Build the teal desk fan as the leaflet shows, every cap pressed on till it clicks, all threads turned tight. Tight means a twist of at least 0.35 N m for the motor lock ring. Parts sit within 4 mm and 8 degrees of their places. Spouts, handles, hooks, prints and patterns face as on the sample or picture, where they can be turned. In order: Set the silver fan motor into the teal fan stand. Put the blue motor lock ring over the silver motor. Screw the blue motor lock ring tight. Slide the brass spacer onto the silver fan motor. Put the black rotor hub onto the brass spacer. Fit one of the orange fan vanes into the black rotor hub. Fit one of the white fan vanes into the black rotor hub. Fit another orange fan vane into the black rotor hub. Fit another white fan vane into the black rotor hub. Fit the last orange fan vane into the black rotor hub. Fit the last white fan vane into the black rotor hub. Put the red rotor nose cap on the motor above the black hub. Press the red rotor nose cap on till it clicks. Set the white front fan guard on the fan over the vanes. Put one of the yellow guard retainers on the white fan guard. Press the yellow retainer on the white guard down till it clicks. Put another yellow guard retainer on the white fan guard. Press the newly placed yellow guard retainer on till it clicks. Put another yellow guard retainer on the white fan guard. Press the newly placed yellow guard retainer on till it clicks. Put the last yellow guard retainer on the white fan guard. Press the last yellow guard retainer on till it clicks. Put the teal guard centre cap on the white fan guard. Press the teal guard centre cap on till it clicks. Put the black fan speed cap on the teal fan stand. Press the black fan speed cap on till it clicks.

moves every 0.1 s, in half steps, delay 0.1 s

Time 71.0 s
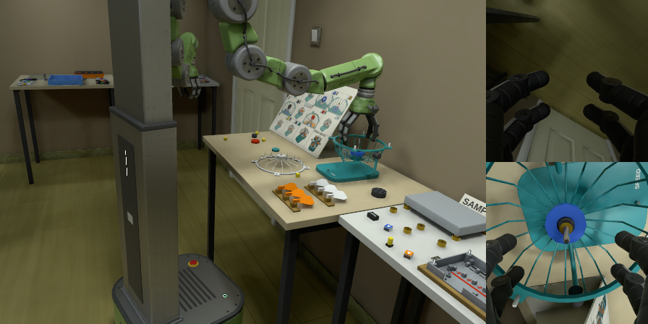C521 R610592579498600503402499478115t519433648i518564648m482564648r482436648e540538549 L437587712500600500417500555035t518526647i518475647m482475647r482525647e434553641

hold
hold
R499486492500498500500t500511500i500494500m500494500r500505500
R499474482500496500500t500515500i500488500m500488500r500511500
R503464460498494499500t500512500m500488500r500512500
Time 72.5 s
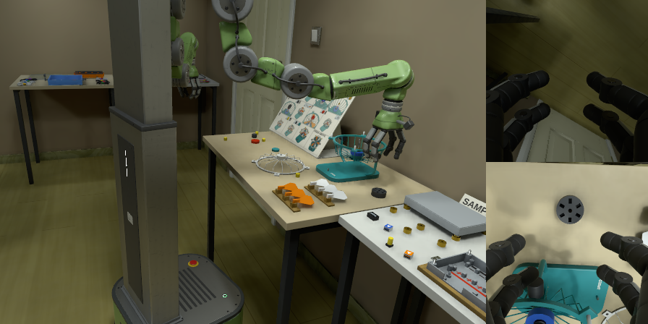C521 R617598528499600501410499456065t519456647i518536647m482535647r482465647e541539528 L437587712500600500417500555035t518526647i518475647m482475647r482525647e434553641

R505564471500494497500t500511500i500496500m500496500r500503500
R500536487t500501500i500496499r500504499
Rt500504499i500489498m500489498r500511498
R497500500t500504500i500499500m500499500r500501500
Rt500504500i500497500m500497499r500502500
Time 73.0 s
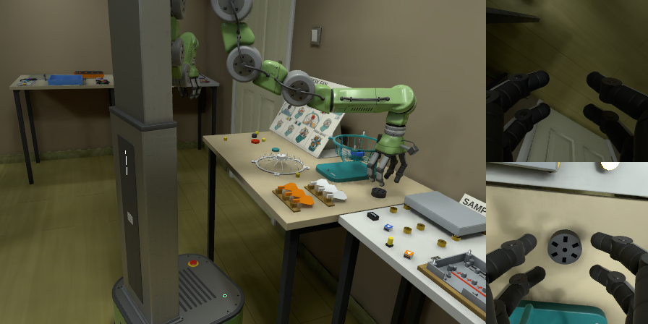C521 R618610523500600500412500453046t519465646i518527646m482527646r482473646e542542526 L437587712500600500417500555035t518526647i518475647m482475647r482525647e434553641

Rt500508499i500494499m500494499r500506499
Rt500502500i500503500m500503500r500497500
R500498500m500504501r500496501
Rt500498501
hold
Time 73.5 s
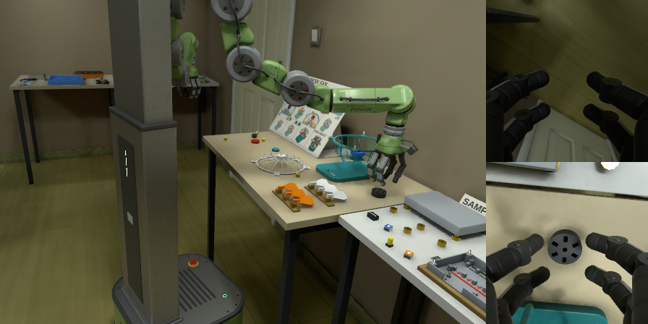C521 R619610523500600500412500453042t519470646i518529646m482529646r482471646e542542526 L437587712500600500417500555035t518526647i518475647m482475647r482525647e434553641

hold
R494524511t500502500i500497500m500497500r500504500
R492550519t500506499i500492499m500491498r500509498
R492560517t500502499i500498500m500497499r500503499
R497550508t500499500i500501500m500502500r500498500
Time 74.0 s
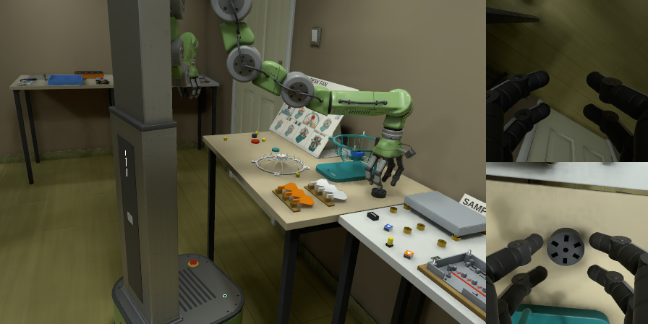C521 R618616526500600500412500452037t519473646i518526646m482525646r482475646e542544528 L437587712500600500417500555035t518526647i518475647m482475647r482525647e434553641

R498528503t500498501
R497510500m500503501r500497501
hold
hold
R498500499t500503500i500498501m500497500r500503500
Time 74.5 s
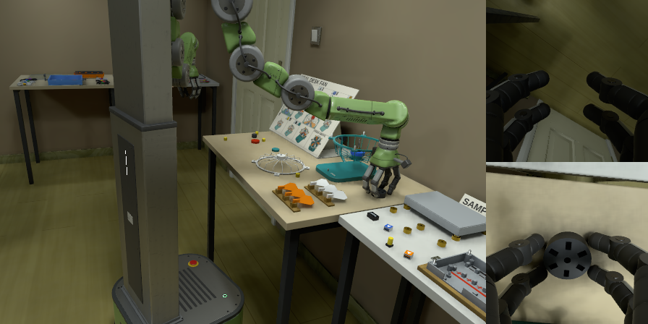C521 R618622526500600500412500453041t519471647i518528646m482529647r482471647e542545528 L437587712500600500417500555035t518526647i518475647m482475647r482525647e434553641

Rt500506500i500493501m500492500r500505500
Ri500491501m500495500r500505500
R498500499t500506500i500495500m500495500r500505500
Rt500501500i500500499m500499500r500505500
Rt500503499i500496499m500498500r500502500
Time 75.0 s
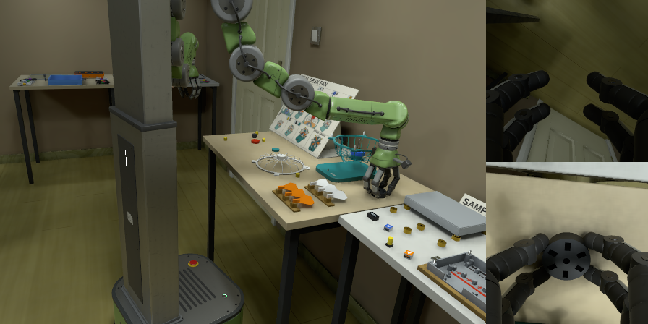C521 R618622526500600500412500453031t519476647i518524647m482524647r482476647e542545528 L437587712500600500417500555035t518526647i518475647m482475647r482525647e434553641

Rt500508497i500485496m500488497r500510497
R498498499t500514495i500478493m500481493r500517494
R498492499m500481493
R498484499m500483494
R498466499r500516494
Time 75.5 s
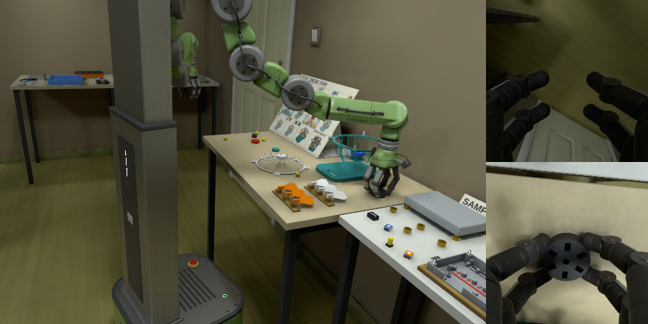C521 R618621526500600500412500453027t519478647i518521647m482521646r482478646e541545528 L437587712500600500417500555035t518526647i518475647m482475647r482525647e434553641

R497444500500502500500
R495412506
R492390517499502502500t499514495i500481493m500483494r500517494
R490382535499504502500t499515495i500479492m500480493r500519493
R487388559t499517493i500476490m500478491r500522491
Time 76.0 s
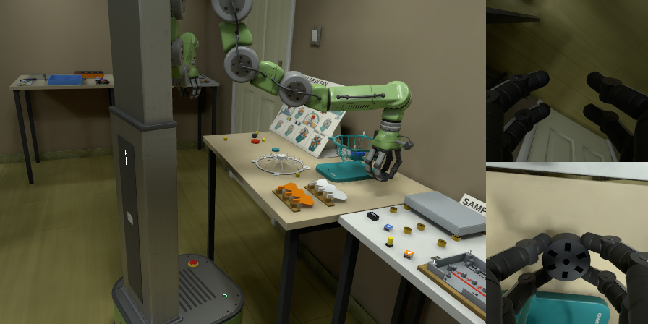C521 R617601529500600500411500454027t519478646i518521647m482521646r482478646e539540529 L437587712500600500417500555035t518526647i518475647m482475647r482525647e434553641

R484408583500502500500t500518493i500475490m500477491r500523491
R482428602500502500500
R481450617500504503500
R483466623
R484484625502502501500t499514495i500479492m500480493r500519493
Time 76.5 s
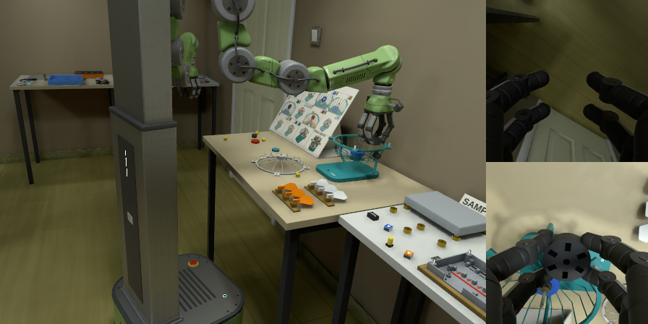C521 R613582553500600499410500457026t519478646i518521647m482521646r482479646e538534540 L437587712500600500417500555035t518526647i518475647m482475647r482525647e434553641

R484498619502502501500t499512496i500482493m500484494r500515495
R487508596t499514495i500480492m500482493r500518494
R490514568500502500500t499516495i500477491m500479492r500520493
R496510535501502498500t499517494i500475490m500477491r500523491
R497502510t499512496i500482494m500484494r500515495
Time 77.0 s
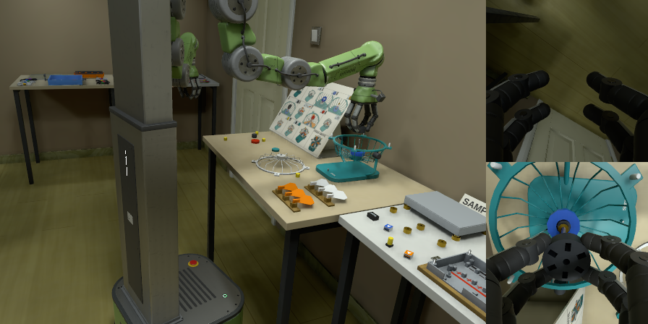C521 R609583579500600499409499458026t519478646i518521647m482521646r482479646e540534549 L437588713500600500417500555035t518526647i518475647m482475647r482525647e434553641

hold
hold
hold
hold
R500500497
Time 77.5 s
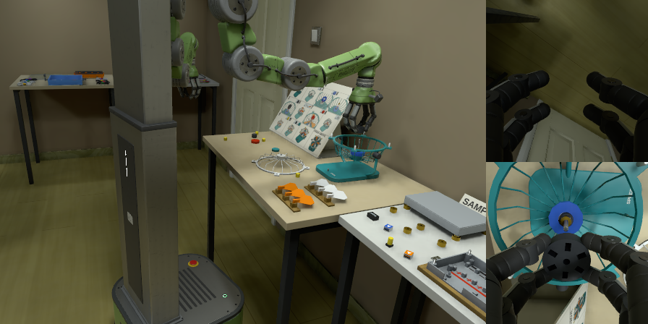C521 R609583579500600500409500458027t519478646i518521647m482521646r482478646e539534549 L437587712500600500417500555035t518526647i518475647m482475647r482525647e434553641

hold
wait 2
R504506485500498500500
R510516475497496500500
R510522475497496500500
R506522482498496499500
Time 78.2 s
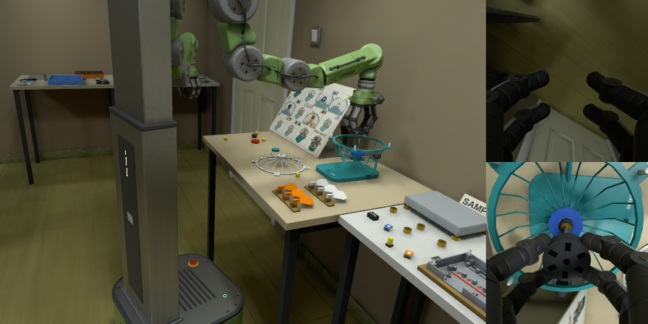C521 R611586576500600499410499457027t519478646i518521647m482521646r482478646e540535548 L437587712500600500417500555035t518526647i518475647m482475647r482525647e434553641

R502518491
R498512499
R497506500
R498506499
R500516497
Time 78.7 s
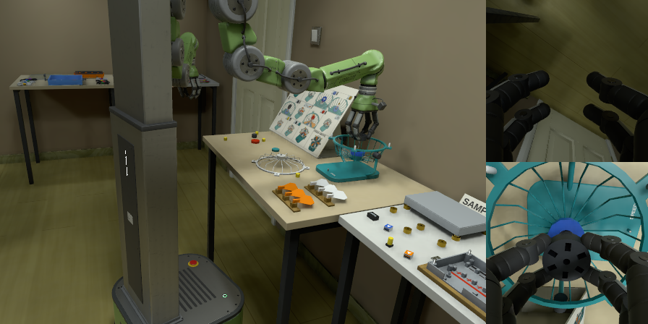C521 R611589575500600498410500456027t519478646i518521647m482521646r482478646e540537548 L437587712500600500417500555035t518526647i518475647m482475647r482525647e434553641

R500528497
R497534498
R498532499
R498520499
hold
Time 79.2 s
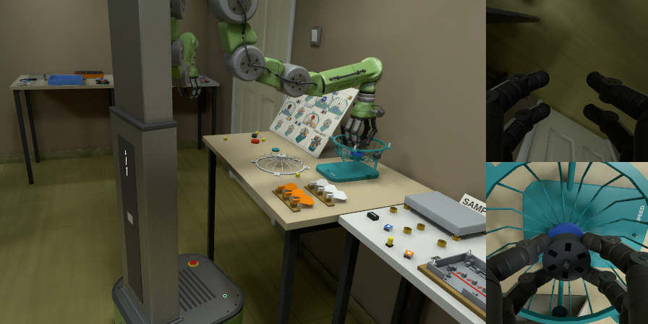C521 R611597575500600498410499456027t519478646i518521647m482521646r482478646e539540547 L437587712500600500417500555035t518526647i518475647m482475647r482525647e434553641

hold
hold
hold
R500500497t499509497i501486495m501487496r501512496
R500502497t500503499i500495499m500496499r500504499
Rt500499500i500501500m500501500r500499500
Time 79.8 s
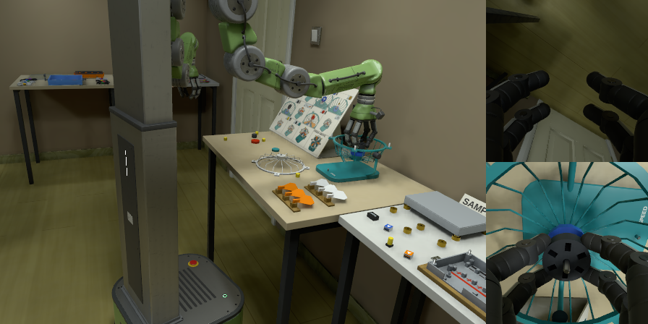C521 R611598574500600498410500456028t519477647i518521647m482522646r482478646e539540547 L437587712500600500417500555035t518526647i518475647m482475647r482525647e434553641

Rt500499500i500501500m500501500r500499500
R498496499t500498500i500502500m500502500r500499500
R498494499t500498500i500502500m500502500r500498500
R498484499t500495500i500506500m500505500r500495500
R497472498i500507499m500506500r500494500
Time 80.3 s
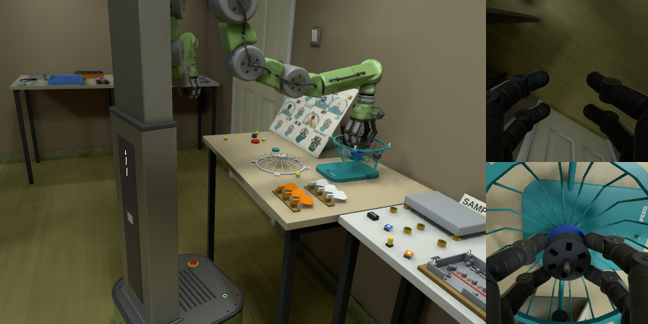C521 R611596575500600498410500456035t519474647i518525647m482525646r482475646e539540547 L437587712500600500417500555035t518526647i518475647m482475647r482525647e434553641

R498454496i500505499m500504500r500496500
R498446499i500502500
R498460499
R498484499
hold
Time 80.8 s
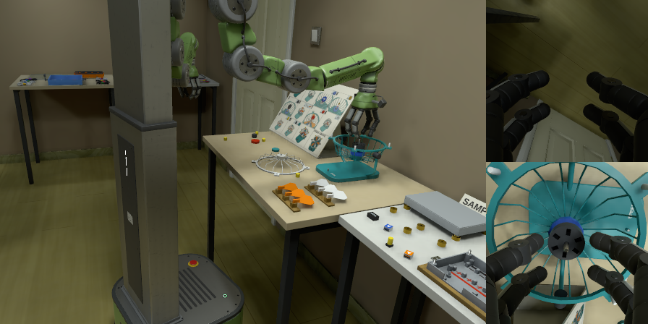C521 R611587574501600498410500456043t519471647i518530647m482529646r482471646e540536548 L437587712500600500417500555035t518526647i518475647m482475647r482525647e434553641

hold
R498488486500512500500t500501500i500499500 L520500488501498498500t500495500i500505500m500505500r500495500
R493480469500524500500t500505499i500492498m500493499r500507499 L537502478504496498500e510506477
R488480443502540501500t500502500i500497500m500498500r500502500e496498492 L544504473504494498500t500495500i500505500m500505500r500495500e510504470
R481486420502554501500t500503499i500495499m500496499r500504499 L540502475504494498500t500495500i500505500m500505500r500495500
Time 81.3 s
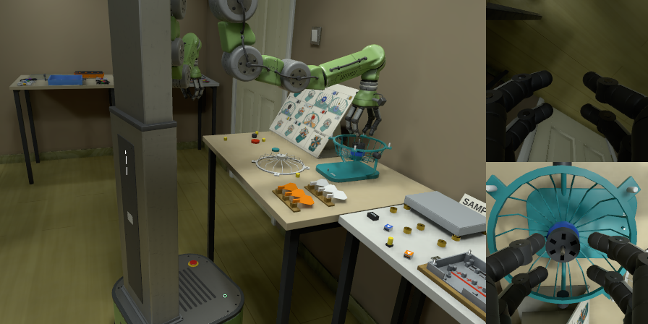C521 R610584569500600498404499470035t519474646i518525646m482525646r482474646e538536545 L443588709501600502415500553026t518521647i518479647m482479647r482521647e435553637

R480492401501566498500t500509498i500487497m500487497r500512497 L525500481t500496499i500506498m500506498r500494498
R477496396500572500500t500502500i500496500m500497500r500503500 L509500492t500485494i500521491m500521491r500479491
R475498395502574501500t500507499i500490498m500490498r500510498 Lt500497499i500505499m500505499r500495499
R474500394500576500500t500495501i500508502m500507502r500494502 Lt500490496i500514494m500514494r500486494
R474504394499576502500 Lt500506504i500490505m500491505r500509505
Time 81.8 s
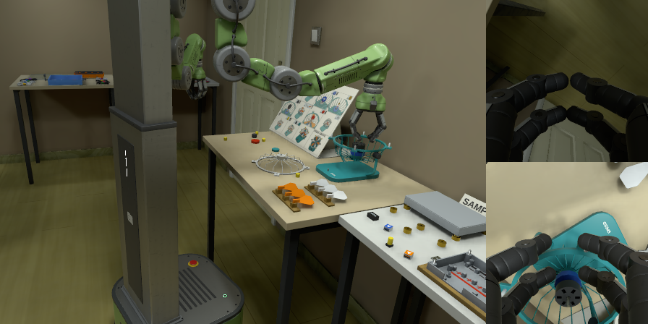C521 R605583543500600500406500533021t519480645i518517645m482518645r482482645e531541534 L446588707501600503414500552003t518511644i518492643m482492643r482508643e436554635

R472504395499574502500 Lt500505503
R471506394500574500500 Lr500509504
R470508396500572500500 Lm500495501
R470510401499570502500 Lt500501500
R473512414499564502500
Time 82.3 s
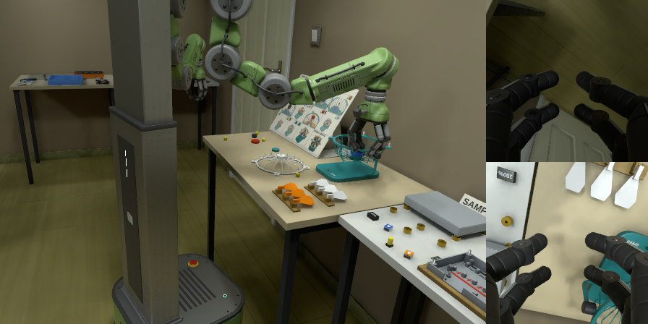C521 R598585516500600500446500584035t519474646i518525647m482525647r482475646e525545525 L446588707501600503414500552016t518516647i518484647m482484647r482516647e436554635

R479514433500550500500
R483512454500534500500
R491506475500518500500
R496502492
hold
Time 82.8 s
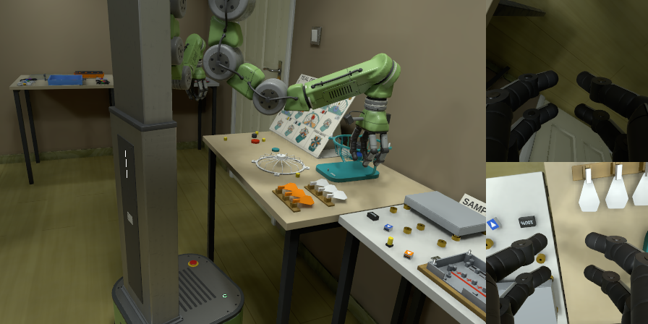C521 R594588505500600501472499596035t519474646i518525647m482525647r482475646e523548521 L446588707501600503414500552017t518516647i518484647m482483646r482516647e436554635

hold
hold
hold
B500500498
B499499492
B498498482
